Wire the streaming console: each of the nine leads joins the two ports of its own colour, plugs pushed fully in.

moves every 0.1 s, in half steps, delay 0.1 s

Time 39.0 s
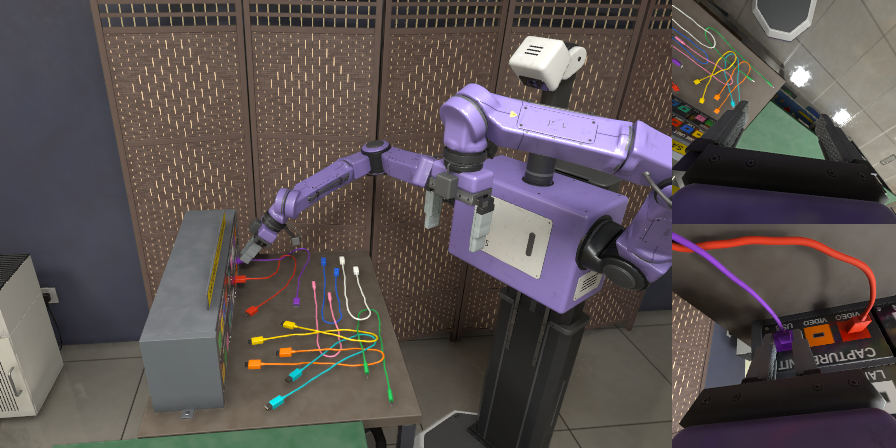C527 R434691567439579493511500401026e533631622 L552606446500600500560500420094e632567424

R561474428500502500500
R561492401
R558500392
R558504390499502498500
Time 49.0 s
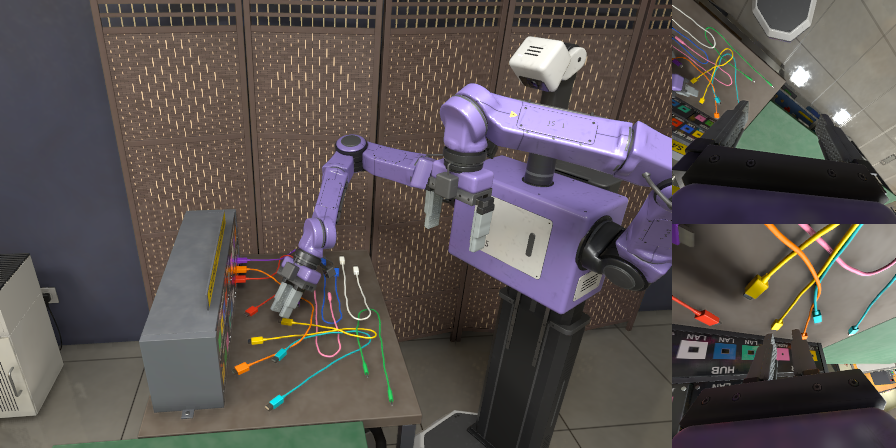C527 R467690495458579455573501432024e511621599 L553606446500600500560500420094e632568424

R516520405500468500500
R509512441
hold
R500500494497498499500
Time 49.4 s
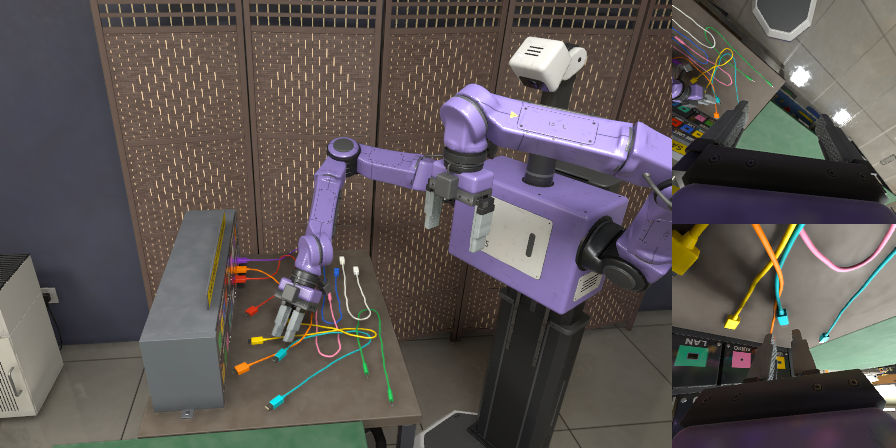C527 R470693479466579449584501445024e505618584 L553606446500600500560500420094e632568424

hold
hold
hold
R497518499504500499500
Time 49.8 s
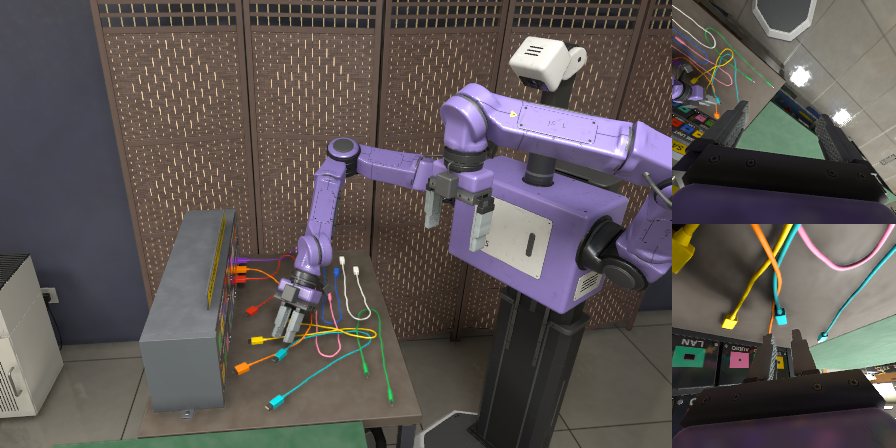C527 R470693479467579448584500446024e505619583 L553606446500600500560500420094e632568424

R497534497508502498500
R496544495508502498500
R494540495506502498500
R497528497
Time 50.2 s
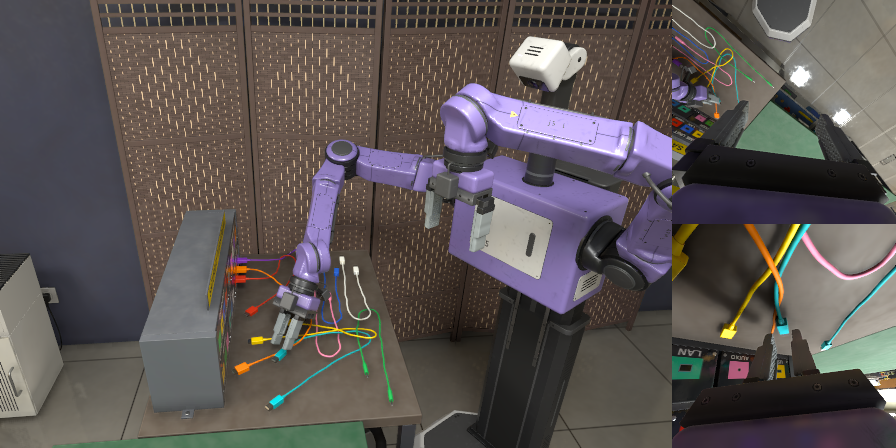C527 R469699478468581451584501445024e504619580 L553606446500600500560500420094e632568424

R497514499
R502506499
hold
R500500500
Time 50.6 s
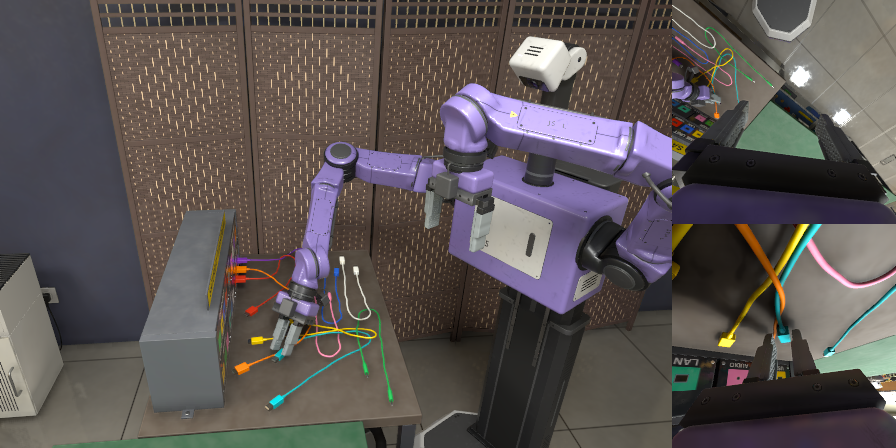C527 R469702478468582452583501445024e503620578 L553606446500600500560500420094e632568424

R500500500500500500476
hold
hold
hold
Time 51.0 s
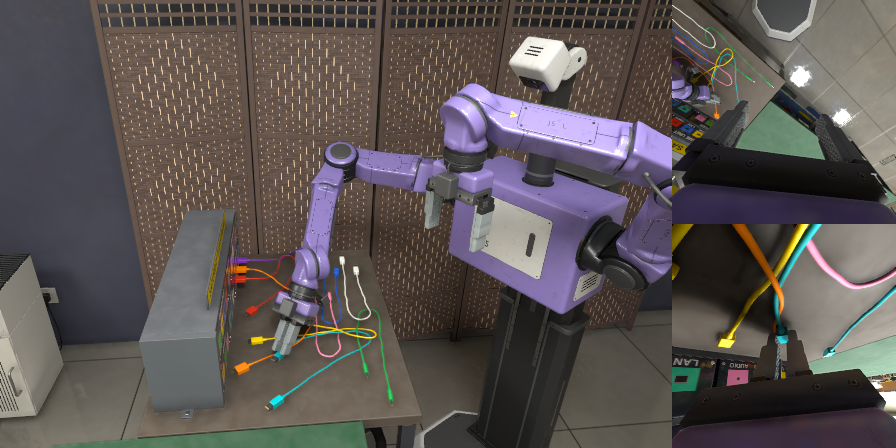C527 R469702478468582452583501445014e503620578 L553606446500600500560500420094e632568424

R500496500500502500500
R498476507494508502500e505502522
R496456514491516505500e508498531
R490444522493528504500e509496535
R486446523497536503500e506488519
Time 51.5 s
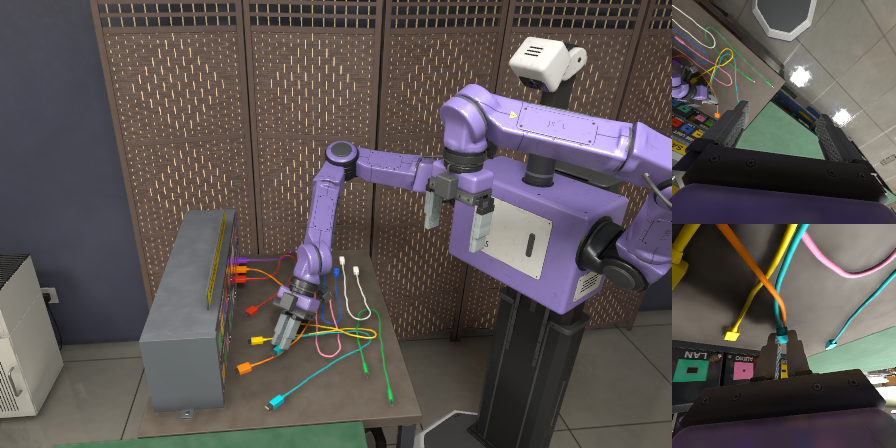C527 R469697479463579452580500440014e504620581 L553606446500600500560500420094e632568424

R481452525499542503500
R477462526501544502500
R470470532500546500500
R467478535500546500500
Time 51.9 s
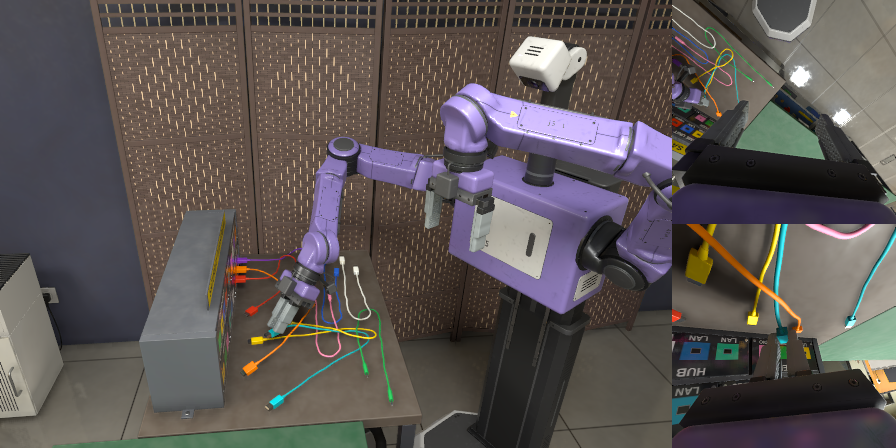C527 R465689484451579462562500421014e505618583 L553606446500600500560500420094e632568424

R464486540500544500500
R461492542500544500500
R457498543500544500500
R457502543502544499500
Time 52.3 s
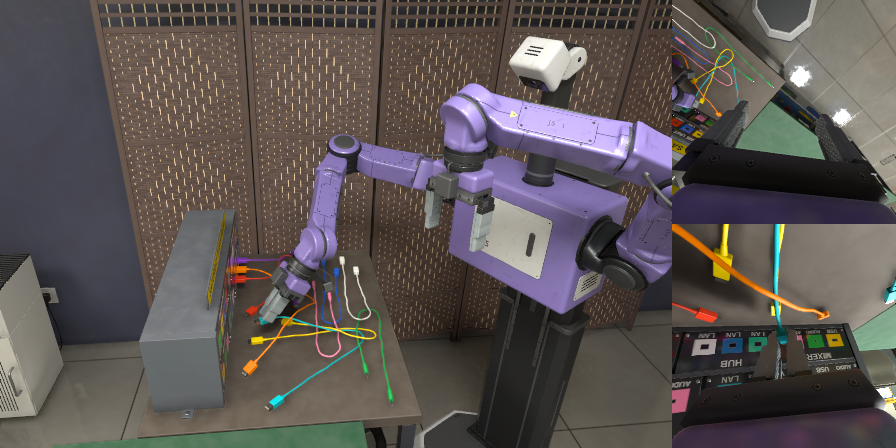C527 R458686491443579476538500407014e505616582 L553606446500600500560500420094e632568424

R456510541502540499500
R458518534500536500500e494510481
R456528520500524500500
R456530505
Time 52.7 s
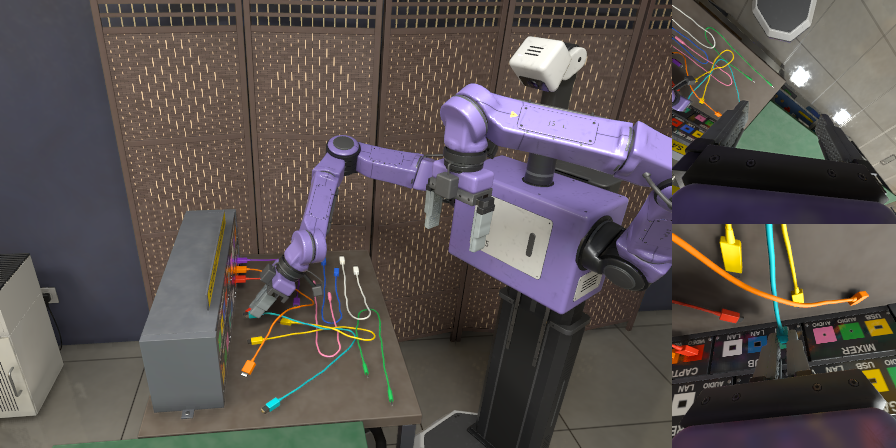C527 R451689498439579491514500401014e504616580 L553606446500600500560500420094e632568424

R468520497
hold
hold
hold
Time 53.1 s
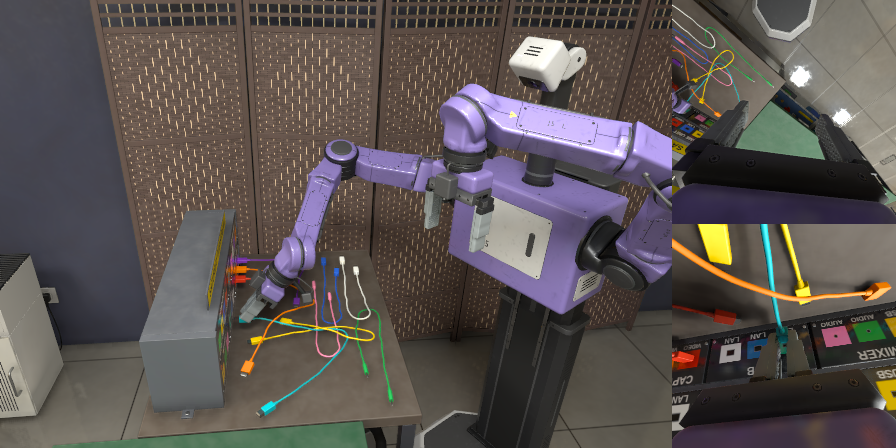C527 R445692498439579493511500401014e503618576 L553606446500600500560500420094e632568424

hold
R500500500
R498502501
R496502499
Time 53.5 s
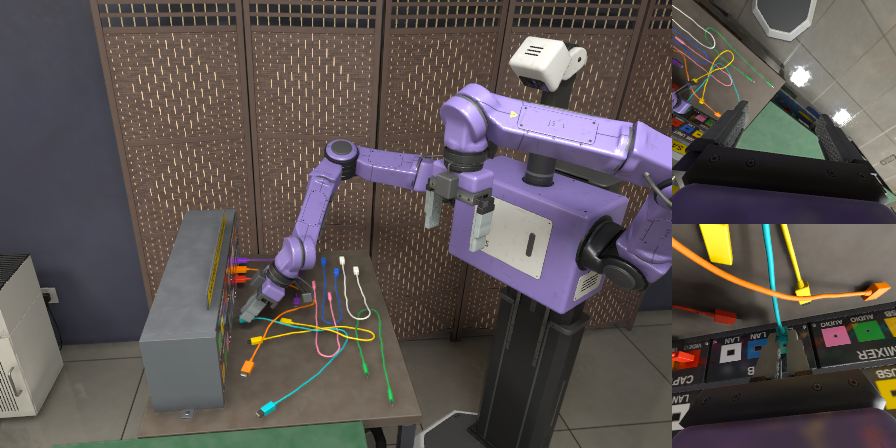C527 R446692498439579493512500401014e503618577 L553606446500600500560500420094e632568424

R491502499
R487500498
R485500498501500502500
R482500497499500504500
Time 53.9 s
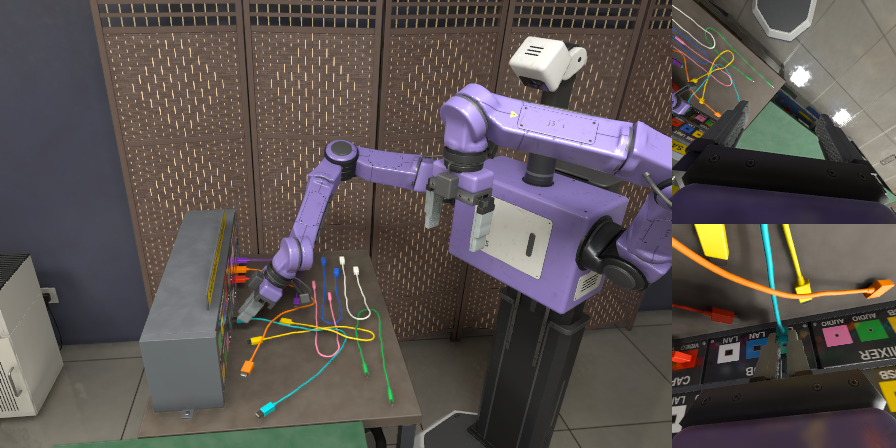C527 R444692498439579493512500401014e503618576 L553606446500600500560500420094e632568424

R480500498501500502500
R477500499501500496500
R472502498
R472506496497500505500
